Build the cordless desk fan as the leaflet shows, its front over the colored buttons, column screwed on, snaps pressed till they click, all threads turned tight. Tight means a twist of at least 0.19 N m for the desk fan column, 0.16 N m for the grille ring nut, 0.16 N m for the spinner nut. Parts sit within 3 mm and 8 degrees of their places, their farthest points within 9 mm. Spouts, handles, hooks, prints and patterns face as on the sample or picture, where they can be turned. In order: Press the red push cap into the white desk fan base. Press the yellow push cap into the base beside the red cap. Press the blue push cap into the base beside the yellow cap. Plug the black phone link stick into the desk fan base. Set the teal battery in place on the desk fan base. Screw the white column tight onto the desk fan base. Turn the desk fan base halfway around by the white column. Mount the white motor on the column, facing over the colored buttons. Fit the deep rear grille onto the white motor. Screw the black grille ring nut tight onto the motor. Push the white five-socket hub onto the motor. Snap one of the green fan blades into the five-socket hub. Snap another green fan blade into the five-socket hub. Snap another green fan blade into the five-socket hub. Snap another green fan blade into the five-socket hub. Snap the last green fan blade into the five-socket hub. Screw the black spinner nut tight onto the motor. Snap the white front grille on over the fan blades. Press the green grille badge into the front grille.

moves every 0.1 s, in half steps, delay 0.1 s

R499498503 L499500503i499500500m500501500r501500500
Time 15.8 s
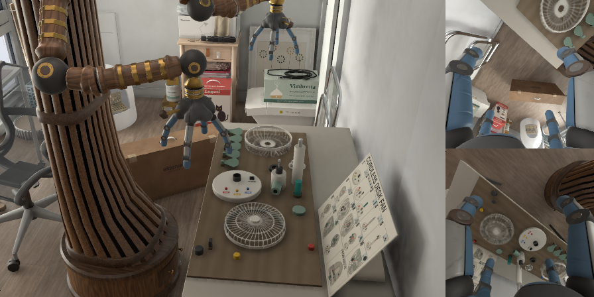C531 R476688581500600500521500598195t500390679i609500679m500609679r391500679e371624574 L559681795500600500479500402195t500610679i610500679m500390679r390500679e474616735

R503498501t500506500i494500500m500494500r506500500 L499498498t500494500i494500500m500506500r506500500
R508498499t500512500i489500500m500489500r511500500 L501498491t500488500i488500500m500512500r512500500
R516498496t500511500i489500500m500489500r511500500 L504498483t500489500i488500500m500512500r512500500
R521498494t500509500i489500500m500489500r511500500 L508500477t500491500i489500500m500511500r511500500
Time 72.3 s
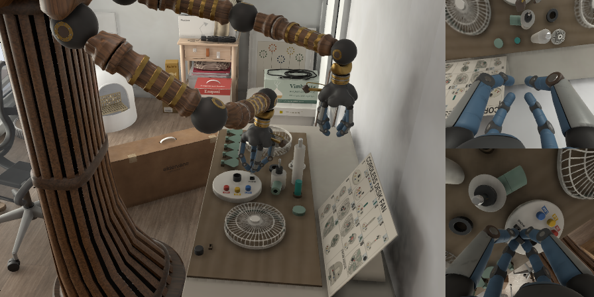C531 R527747639485598487401484495013t500484678i513500679m500517678r488500678e486650561 L595691616500600500446500584037t500528679i529500679m500472679r471500679e515611683

hold
hold
hold
hold
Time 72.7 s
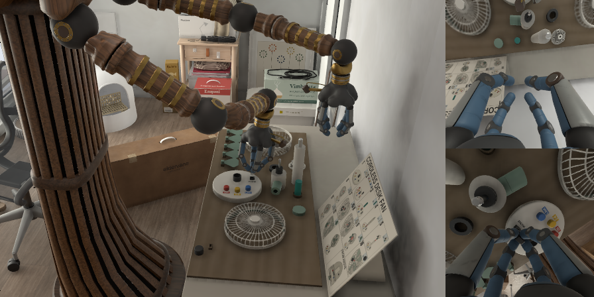C531 R528747639486598488401485495014t500483678i513500679m500517678r488500678e486650561 L595691616500600500446500584037t500528679i529500679m500472679r471500679e515611683

R497498497
L494496500
hold
L496498499
hold
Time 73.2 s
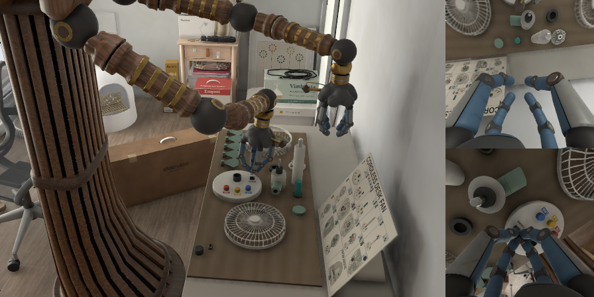C531 R528747638486598488401485495014t500483678i513500679m500517678r488500678e486650561 L595691615500600500446500584037t500528679i529500679m500472679r471500679e515611684

hold
R496502501498504499500
R495510504493508498500
R493514504493508498500
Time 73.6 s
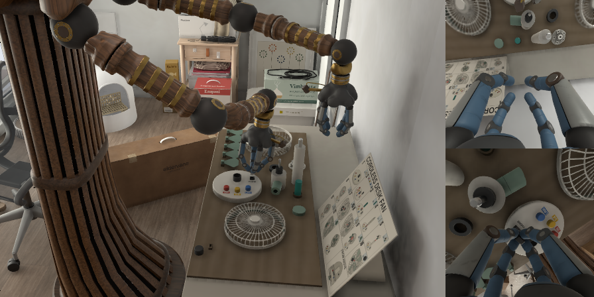C531 R527748639486598486401486498014t500483678i513500679m500517678r488500678e486650562 L595691615500600500446500584037t500528679i529500679m500472679r471500679e515611683

R495514504
R498510501
R499506498
R498504501
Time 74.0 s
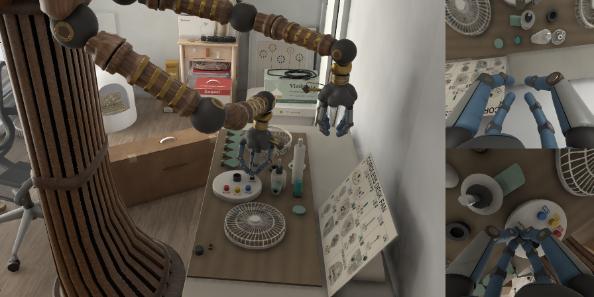C531 R527751639486598485401486500014t500483678i513500679m500517678r488500678e485651564 L595691615500600500446500584037t500528679i529500679m500472679r471500679e515611683

R499502502t501517489i471500480m501474484r525501483
R499502504t501520488i468499477m501471481r528501480
R498502507t501522486i465499474m501468478r531501477
R499502504t501523485i464499472m501467476r533500475
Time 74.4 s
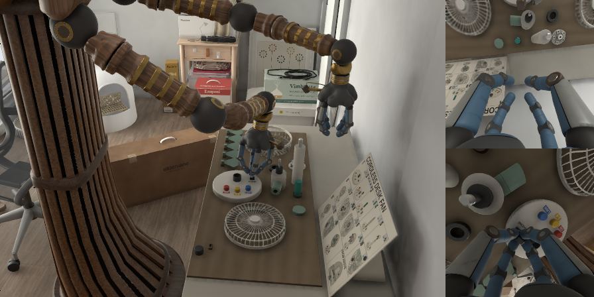C531 R527751640486598485401486500013t500484678i513500679m500517678r488500678e485651565 L595691615500600500446500584037t500528679i529500679m500472679r471500679e515611683

R502502501t501523485
R506502500t501523485i464499473m501467477
R506500500
R504502499505500496500
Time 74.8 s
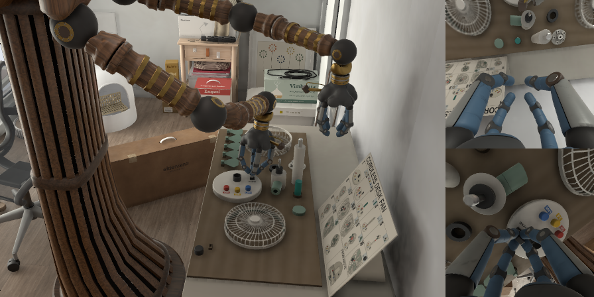C531 R528751640486598484401486500013t500484678i513500679m500516678r488500678e485651566 L595691615500600500446500584037t500528679i529500679m500472679r471500679e515611683

R499502498509500489500
R497502497513500486500
R495504495515500485500
R495506495513500486500
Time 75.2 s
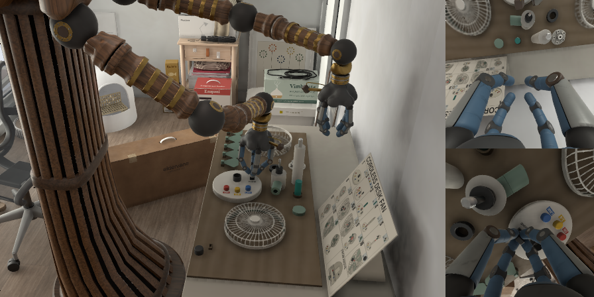C531 R528751639494599492400493499013t500484678i513500679m500517678r488500678e482653558 L595691615500600500446500584037t500528679i529500679m500472679r471500679e515611683

R495508495511500487500
R493510496508500492500
R493510498
R494512500
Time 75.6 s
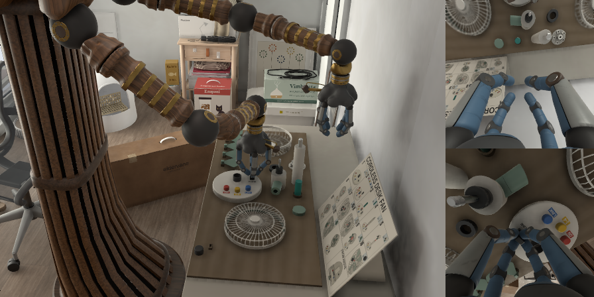C531 R527752639500600497400500499013t500484678i513500679m499516678r488500678e479656552 L595691615500600500446500584037t500528679i529500679m500472679r471500679e515611683

hold
hold
R496516499t501527481i460500467m501463472r537501470
R493524498t501530478i455500461m501458467r542501464
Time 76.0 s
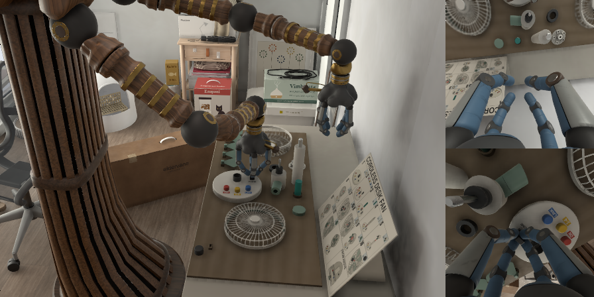C531 R527752639500600497400500499013t500484678i513500678m499516678r488500678e479656552 L595691615500600500446500584037t500528679i529500679m500472679r471500679e515611683

R493530498t500531477m501456464r543500462
R494530500m500456463
R494534500500500500500
R494536500
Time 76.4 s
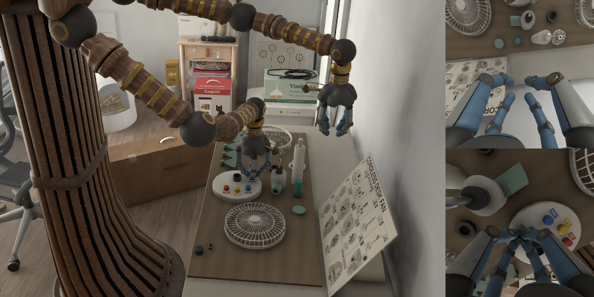C531 R527754639500600498400500499012t500485677i513501678m500516678r489500677e479656552 L595691615500600500446500584037t500528679i529500679m500472679r471500679e515611683

hold
R494534500
R494522500e502502506
R494508500
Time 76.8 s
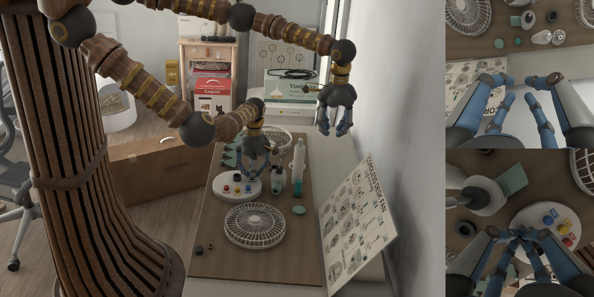C531 R527753639500600498400500499012t500485677i513501678m499516678r489500677e479656552 L595691615500600500446500584037t500528679i529500679m500472679r471500679e515611682

R494498500
R494490500
R494488500
Rt500528480i458500465m501459468r540500467
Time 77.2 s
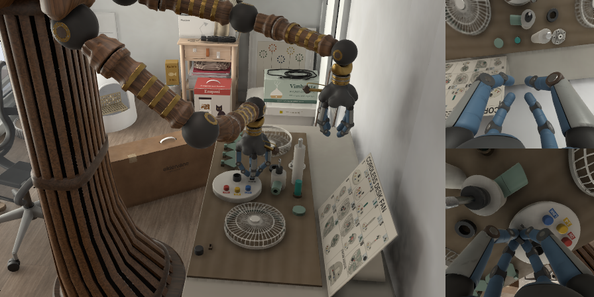C531 R527753639500600498400500499013t500484678i513500678m499516678r488500678e479656551 L596692615500600500446500584037t500528679i529500679m500472679r471500679e515611684

Rt500531478i455500461m501456464r543500462
hold
Rt500524484i464500472m501465474r535500473
R498496499t500509495i486500492m500487493r513500492
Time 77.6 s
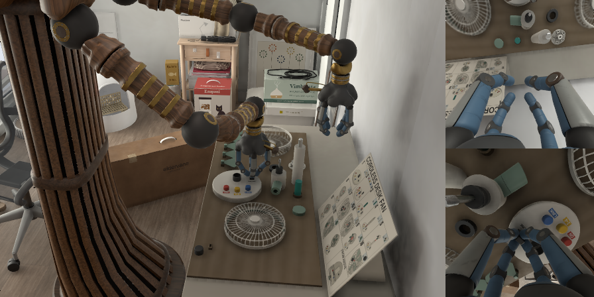C531 R527753639500600498400500499013t500484678i513500679m499516678r488500678e479656551 L595691615500600500446500584037t500528679i529500679m500472679r471500679e515611684

R498500499t500499500i501500500m500501500r499500500
Rt500499500i501500500m500501500r499500500
Rt500499499i501500499m500501499r499500499 L494500502
R498492501t500499499i501500499m500502499r499500499 L490508503
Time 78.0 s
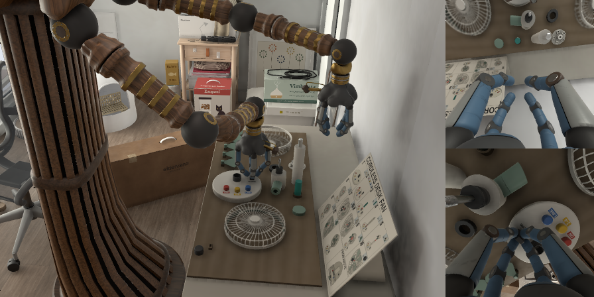C531 R527753639500600498400500499018t500481679i515500679m499519678r486499679e479656551 L595691615500600500446500584037t500528679i529500679m500472679r471500679e515611684

R498484501t500495499i507500499m500506499r493501499 L482518503
R498464501t500491500i512500500m501508501r488501500 L466540505
R494448502t500493501m501506501r490501501 L448564506e491540527
R478446504t500498501i506500501 L432590509e485554535
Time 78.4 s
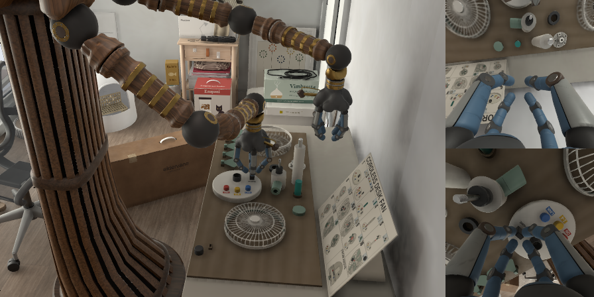C531 R526746639500600498400500500032t500473678i524500678m500525678r476500678e480654549 L588700616500600500446500584037t500528679i529500679m500472679r471500679e514617690

R455454504r498500501 L426604510e479566535
R429474506 L426616509e475572524
R411492508 L433618506e474568510
R413508510 L451612501e474560491
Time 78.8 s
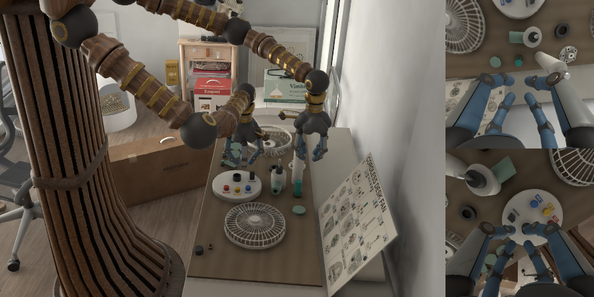C531 R510740640501600498400501499032t500474679i526500679m500526678r474500679e478655544 L572728618500600500446500584037t500528679i529500679m500472679r471500679e509631697

R431514507 L471598500e478548475
R453512503 L485568500
R473506501 L496536501
L498512501
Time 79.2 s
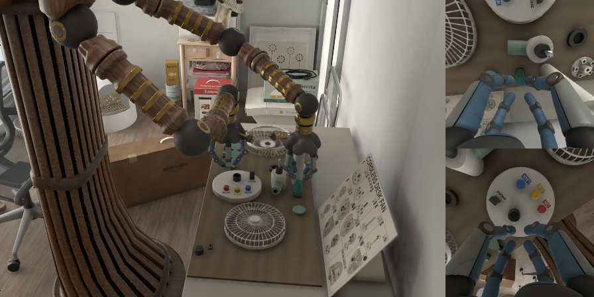C531 R502742641500600498400500499032t500474679i526500679m500526678r474500679e474659543 L570741618500600500446500584037t500528679i529500679m500472679r471500679e505639694

hold
hold
hold
R498498501 L498498501
L500498500
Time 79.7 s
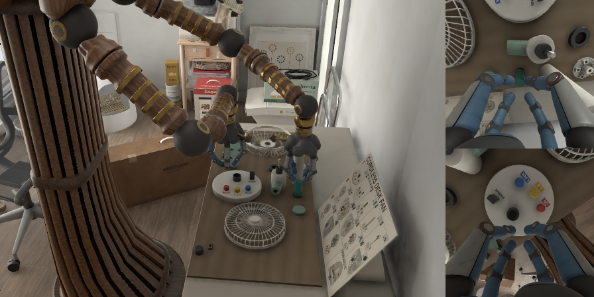C531 R502742641500600498400500499032t500474679i526500679m500526678r474500679e474659543 L570741618500600500446500584037t500528679i529500679m500472679r471500679e505639695

hold
hold
hold
L497510503
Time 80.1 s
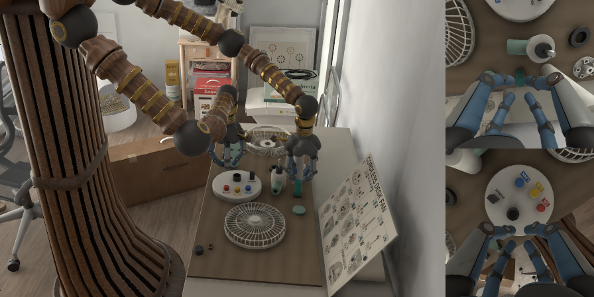C531 R502742641500600498400500499032t500474679i526500679m500526678r474500679e474659543 L570741618500600500446500584037t500528679i529500679m500472679r471500679e505639694

L497524503
L496536501
L496542501
L496534501500500500500
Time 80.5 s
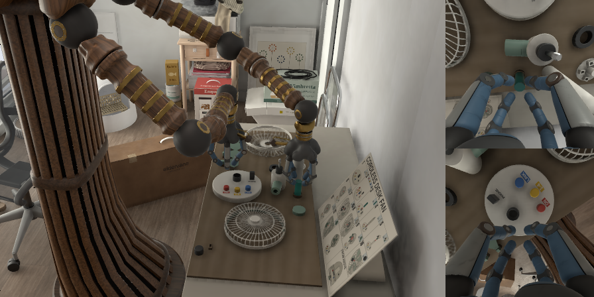C531 R502742641500600498400500499032t500474679i526500679m500526678r474500679e474659543 L570749619500600500446500584037t500528679i529500679m500472679r471500679e503642691

L498518501
L498506501
hold
L496498501
